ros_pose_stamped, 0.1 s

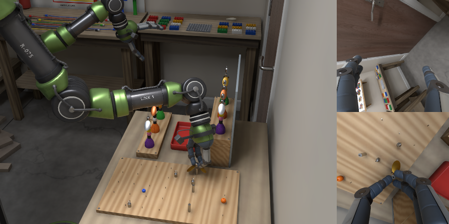R 576 -354 50, -1 7 -100, -7 100 7, 1, tips 0 -9 146, 12 11 147, -12 6 146. L 642 221 226, 83 0 -56, -56 0 -83, 126, tips 0 75 145, 12 -74 147, -12 -74 147. Base. Camera 126 -1176 826, 33 78 -53, 92 -40 -1
right_pose: {position: {x: 0.5765, y: -0.3536, z: 0.0497}, orientation: {x: 0.034, y: -0.999, z: -0.034, w: 0.004}}
right_gripper: {position: 0.0013}
right_thumb: {thumb_x: 0.0000, thumb_y: -0.0095, thumb_z: 0.1456}
right_index: {index_x: 0.0115, index_y: 0.0114, index_z: 0.1471}
right_middle: {middle_x: -0.0115, middle_y: 0.0064, middle_z: 0.1461}
left_pose: {position: {x: 0.6419, y: 0.2206, z: 0.2263}, orientation: {x: -0.625, y: 0.626, z: -0.331, w: 0.330}}
left_gripper: {position: 0.1261}
left_thumb: {thumb_x: 0.0000, thumb_y: 0.0752, thumb_z: 0.1454}
left_index: {index_x: 0.0115, index_y: -0.0741, index_z: 0.1465}
left_middle: {middle_x: -0.0115, middle_y: -0.0741, middle_z: 0.1465}
base: {forward: 0.0000, left: 0.0000, turn_left: 0.000}

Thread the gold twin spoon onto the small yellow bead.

right_pose: {position: {x: 0.5757, y: -0.3531, z: 0.0708}, orientation: {x: 0.034, y: -0.999, z: -0.034, w: 0.004}}
right_gripper: {position: 0.0000}
right_thumb: {thumb_x: 0.0000, thumb_y: -0.0065, thumb_z: 0.1444}
right_index: {index_x: 0.0115, index_y: 0.0075, index_z: 0.1456}
right_middle: {middle_x: -0.0115, middle_y: 0.0063, middle_z: 0.1464}
left_pose: {position: {x: 0.6417, y: 0.2209, z: 0.2263}, orientation: {x: -0.625, y: 0.626, z: -0.331, w: 0.330}}
base: {forward: 0.0000, left: 0.0001, turn_left: 0.000}
